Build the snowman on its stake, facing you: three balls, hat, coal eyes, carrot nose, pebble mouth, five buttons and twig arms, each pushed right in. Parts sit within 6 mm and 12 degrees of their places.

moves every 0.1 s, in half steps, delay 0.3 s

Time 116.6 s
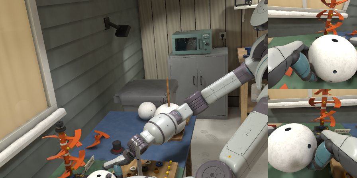C519 R443721538477584451412503547072t517512653i529606655m506604654e571656621 L431722505519584551595497469074t518488653i529392654m506396654e548648431

Rt504500501i501499500 Lt505500500i501501500m500498500
R501474496t504499501 L503476508t504500500
R501444496 L504444507t504501500i501501500
R500408494e487466526 L503408506m500499500e499456466
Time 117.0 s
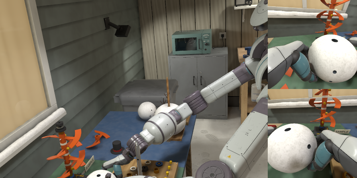C519 R443721537477584451412503547074t517510653i529606654m506604654e571656621 L431722505519584551595497469077t518490653i529392654m506394654e548648431

R501386493t505501500e481454529 L502386504e497446462
R501378493i501499500e480452527 L503380506e498446465
R500376494e479452525 L503378506i501502500e498450468
R498376496e479450522 L502378504e496450472
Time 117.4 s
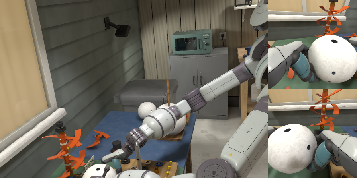C519 R443707537476584451412502547077t517508653i529606654m506604654e569651625 L431708505519584551595497469081t518493653i529390654m506393654e548641425

R498374496e479446519 L502376504e495450476
R501374496e478446515 L502376504e497452480
R501374496e479444513 L504374504t504498501e495454482
R501376496e478442509 L504374504e494456486
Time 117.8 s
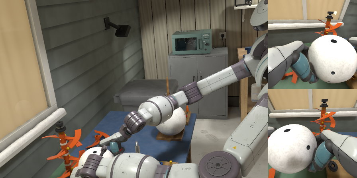C519 R443684537477584451412503547077t517508653i529607654m506604654e566642630 L431685505519584551595497469081t518493653i529390654m506393654e548631419

R501374496e478440506 L503374503t505497501e493458490
R501374496e479438505 L502376504t506495501i501505501m500501500e491458495
R501374496e480438501 L502376504t506492501i501508501m500502500e489460497
R501374496e480436498 L502374504t506491501e487458499
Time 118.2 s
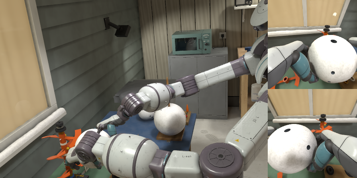C519 R444660537477584451412503547078t517508653i529607654m506604654e562631633 L431661505519584551595497469082t518493653i528389654m506393654e547622416

R501374496e480436495 L504374504t505490500i501509500m500502500
R501374496e481434493 L504374504t505490500i501509500
R500374494e481432491 L504374504
R500382494e483436489 L503384506t505496500i501506500
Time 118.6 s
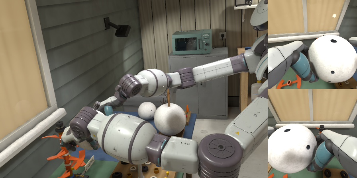C519 R444637537477584451412503547078t517508653i529607654m506604654e558619633 L431638505519584551595497469078t519491653i528390655m506395654e545614416

R503400494e486446489 L503402506t505498500i501504500m500499500
R503430494e491462492 L503430506t505500500i501503500
R501462496 L503460506i501502500m500498500
Lt504500500
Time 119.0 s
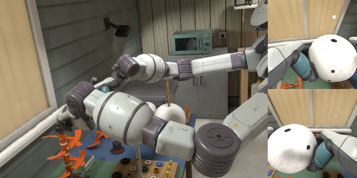C519 R444616537477584451412503546078t517508653i529608654m506604654e555607632 L431617505519584551595497469076t519489653i528391654m506396654e542607418

R501494496 Li501501500
Lt503500500m500499500
Lt503500500
B499498499
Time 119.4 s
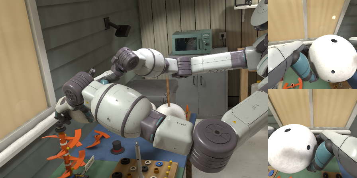C519 R444612537477584451411503546078t517508653i529608654m506604654e555605632 L431613505519584551595497469079t519491653i528391654m506394654e541605418

B497494496
B495490493
Lt503499501 B494486490
B492481488
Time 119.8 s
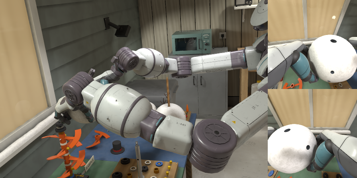C519 R444612538477584451412503547078t517508653i529608654m506604654e556605633 L431613505520584551595497469080t519492653i528390654m506393654e541605419

B490477486
Lt504496500i502503500 B488474484
Lt505493500i502506501m500501500 B486471481
Lt505490500i502508501m500502500 B484468479
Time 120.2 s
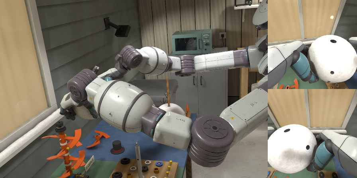C519 R449612551475584452413503550078t517508653i529608654m506604654e564605641 L435613519521584550594496466081t518493653i528390654m506393654e542605429

Lt504492501i501508501 B483465477
Lt504495501i501506501m500501500 B483463476
Lt504497500i501505500 B482461475
Lt504498500i501504500m500499500 B481460474
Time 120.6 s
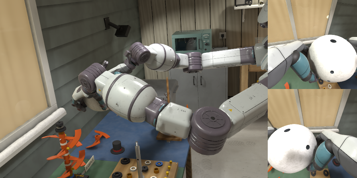C519 R460612572473584454416503554078t517507653i529608654m506604654e580605656 L444613541524584549592497461078t519491653i528390655m506395654e546605445

Lt505496500i501505500 B481459474
B481459474
Lt505497500i501504500 B481460474
Lt505498500i501503500 B481461474
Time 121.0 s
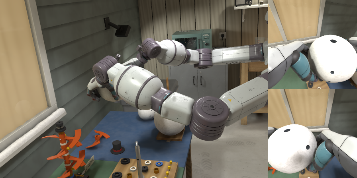C519 R475612600469584455420503560078t517507653i529608654m506604654e601605675 L458613570528584547589496454079t518492653i528390654m506394654e552605466

Lt504499500m500499500 B482461475
Lt504499501 B483462476
Li501503500 B483465477
B484468478
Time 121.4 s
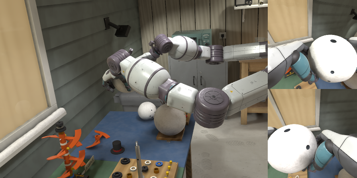C519 R493612625466584458425503566078t517507653i529608654m506604654e623605691 L473613597531584545585497448080t519492653i528390654m506394654e559605487

Lt504497500 B486470481
Lt505494500i502506500m500501500 B488473483
Lt505492500i502507501m500502500 B490477485
Lt505493501 B491481487
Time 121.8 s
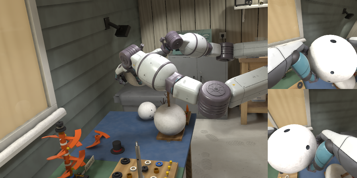C519 R509611646464584460429503570078t517508653i529608654m506604654e643605704 L488613619533584543582497443081t518492653i528390654m506393654e567605504

Lt504496501i501505501m500501500 B493485490
Lt504498500i501504500m500499500 B495489493
B497493496
Lt505495500i501506500
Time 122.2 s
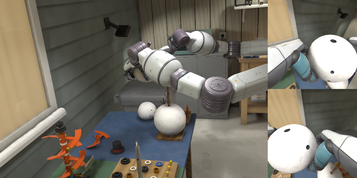C519 R519612658462584461432503573078t517507653i529608654m506604654e655605711 L497613632535584541580497440078t519491653i528390655m506395654e572605514

Lt505496500i501505500
Lt505497501i501504500
Lt504498500
Li501503500m500499500
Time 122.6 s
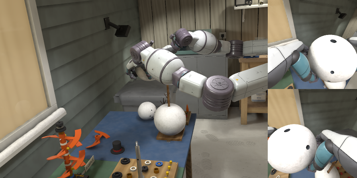C519 R522611660462584462432503574078t517507653i529608654m506604654e658605712 L499613634535584541579497439079t519492653i528390654m506394654e573605516

Lt504499500
hold
Li501502501
R498494496
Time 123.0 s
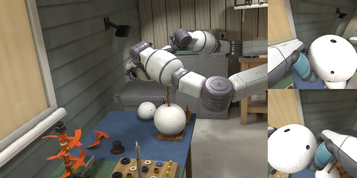C519 R521612660462584462432503573078t517507653i529608654m506604654e658605712 L498613634535584541579497439080t519492653i528390654m506394654e573605516

hold
hold
R513494512499494501500 L523494516503496500500t504496501i502505500m500501500
R528498537499488501500 L546498535503488500500t504495501i502506500
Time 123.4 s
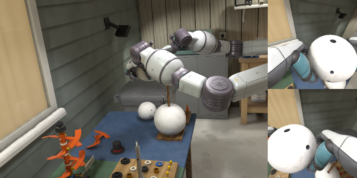C519 R521612660462584462432503573078t517507653i529608654m506604654e658605712 L498613634535584541579497439081t519492653i528389655m506393654e573605516

R546502565500480500500 L571502556500482500500t505494501
R555502579500476500500e563516565 L587502568500478500500i501506500m500501500
R559502586499474501500e570516566 L594502575501476501500t505494500
R558504585499474501500e571518562 L594504575501474501500
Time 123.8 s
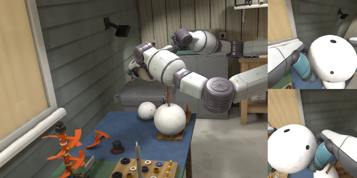C519 R525613667465584459427503568078t517508653i529608654m506604654e663607718 L505614639532584544584497445080t518492653i528389654m506394654e574606513

R556504580499474501500e568518553 L591504572503474500500
R553506578497474500500e564516546 L590504571501476499500t505496501i501505501
R547504569497476500500 L581504566501478499500t505498501m500499500
R541502558500480500500 L570502557500482500500t503498500i502504500
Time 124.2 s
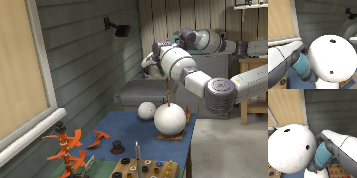C519 R537615684472584454416502555078t517508653i529608654m506604654e677611730 L522616653523584549592497461079t518492653i528389654m506395654e574607513

R526498533500486500500 L546498538501488501500i502504500
R512496511 Lt503493500i502506500m500501500
L506494503
Lt504495501i501505500m500501500
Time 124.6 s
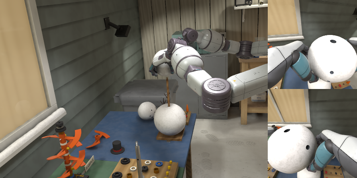C519 R546616697479584450410503543079t516507653i529608654m506604654e686613736 L534618664517584552596497474080t518492653i528390654m506394654e572608520

Lt504497501m500499500
R500498497497500500500 L504496507497502500500t504499500i501503500
R499510501489500500500 L502496510490502499500t504499500
R496522504483500500500 L499502513486500500500t502499500i501502500
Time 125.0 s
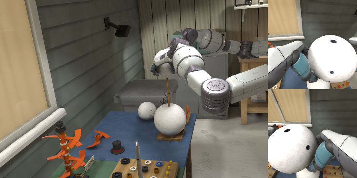C519 R546616696480584450409503542079t516507653i529608654m506604654e686613736 L534618663517584552597497474079t518491653i528390654m506395654e572609520

R493532507489498500500i501498500m500501500 L496516516490500499500t501500500i500501500
R492534509t505501500i501499500m500503500 L498528514t500500501i500501500e496502516
R493530502499496501500i501500500 L500532508500498500500i500501500
R496532496499494501500 L504534501501494501500t501499500i501501500
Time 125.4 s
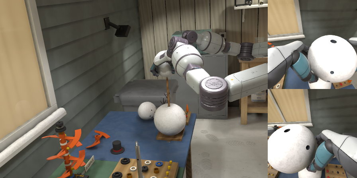C519 R545621698480580444409506542079t517507653i529608654m506605654e687618735 L534620665517587546597494475080t517492653i528389654m506394654e571608525

R496542496500490500500t506502501m500501500 L511544500501488501500t506498500i503503501
R491562497500484500500t507502501e491522486 L517562500501484501500t506494500i503507501m500502500
R486582500500476500500t507502501i501498501 L520584502501478501500t506489501i502510501m500503500
R482598499499472501500t508503501 L523598502500472500500
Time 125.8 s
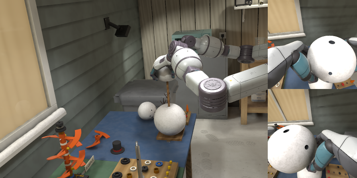C519 R544629698482580443408507538081t517507652i529609654m506607654e687622734 L534628666516587546598494479083t516493653i527387654m506394654e571610524

R480606498499470501500t509503501i502497501 L524606504500470500500t504492501i501508501e506544511
R479604496499470501500i502496500 L524604504500470500500t504497500i502506500m500499500e506544517
R479600494500470500500t506503501i501499500m500499500 L526604505501470501500t505499500i502505500e508548521
R481596491500472500500t503506500i501497500m500498500 L524598506501472501500t505500500i502504500e509552528
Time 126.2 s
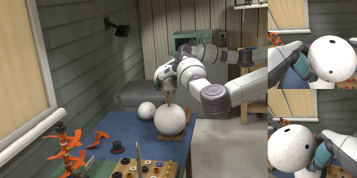C519 R541649700493580441402507520081t518507653i529610655m506607654e683629728 L537647665507587548600494497077t517490653i528388654m506396654e573619524

R484584491500476500500t503511500i500496500m500497500 L521586506501476501500t505500500m500499500e509546528
R488562492500482500500t504512500i501494500m500497500 L516564507500482500500t505500501i501503501m500499500
R493528493501490501500t505509501i501495501m500499500 L510532507t504500501
R498506493501496501500t505505501i501496501 Lm500499500
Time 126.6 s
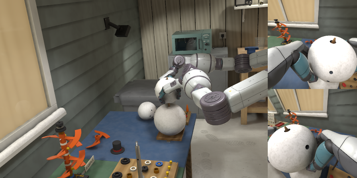C519 R538669700505580440400507501080t517508653i529611655m506606654e674634718 L541668665497587549599494516079t517491653i528388654m506395654e575628528

Rt506502500i501498500m500501500 Lt504498500
Rt506500500m500502500 Lt504494500i502507500m500501500
Ri501498500 L502496504501500501500t504489500i502510500m500503500
Rt505500501i501499500 Lt504488500i502511500
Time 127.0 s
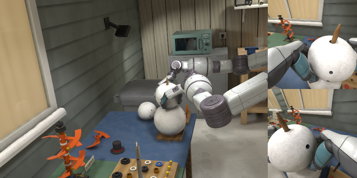C519 R537674700508580441400507496077t516511653i529611655m506605654e671634715 L542672665495587548598494520082t518493653i528387654m506394654e575631529

Lt504491501i501509501
Rt505500501m500501500 Lt504497501i501505501m500499500
L502492504t504500500i501503500m500498500
R503490494499498501500t506504500i501496500m500499500 L500494500500500500500t504501500
